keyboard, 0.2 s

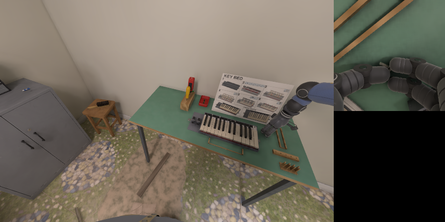R 681 704 515, -4 100 3, -90 -2 -44, 0, tips 0 -11 158, 15 9 160, -15 9 159. Base. Camera 704, -1 69 73, 100 1 0

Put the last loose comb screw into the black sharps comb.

> z3 thumb 0 -4 0 index 0 4 0 middle 0 3 0
